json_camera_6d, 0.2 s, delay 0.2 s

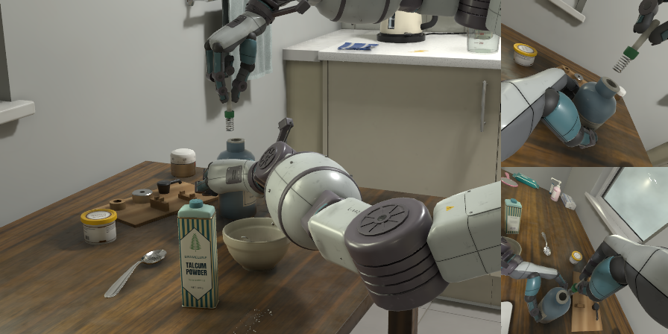R -45 -151 1657, -7 97 23, -88 5 -47, 0, tips 21 45 153, 26 69 155, 9 56 79. L -29 36 1701, 10 22 97, 99 -1 -11, 73, tips 22 -12 153, 30 -104 155, 6 -106 154. Base. Camera 585, -3 -96 -28
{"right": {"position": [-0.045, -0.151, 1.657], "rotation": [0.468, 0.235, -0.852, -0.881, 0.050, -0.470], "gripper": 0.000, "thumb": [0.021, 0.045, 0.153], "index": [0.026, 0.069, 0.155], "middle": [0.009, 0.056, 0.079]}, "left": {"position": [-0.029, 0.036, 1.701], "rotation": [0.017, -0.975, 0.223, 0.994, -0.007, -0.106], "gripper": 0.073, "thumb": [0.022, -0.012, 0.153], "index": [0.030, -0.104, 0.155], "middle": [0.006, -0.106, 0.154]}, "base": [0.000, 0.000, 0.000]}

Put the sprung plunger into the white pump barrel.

{"right": {"position": [-0.033, -0.150, 1.654], "rotation": [0.480, 0.222, -0.849, -0.875, 0.057, -0.480], "gripper": 0.000, "thumb": [0.026, 0.060, 0.148], "index": [0.027, 0.054, 0.150], "middle": [0.009, 0.055, 0.080]}, "left": {"position": [-0.029, 0.036, 1.701], "rotation": [0.015, -0.975, 0.223, 0.994, -0.009, -0.106], "gripper": 0.059, "thumb": [0.023, -0.031, 0.152], "index": [0.029, -0.094, 0.154], "middle": [0.007, -0.098, 0.153]}, "base": [0.000, 0.000, 0.000]}
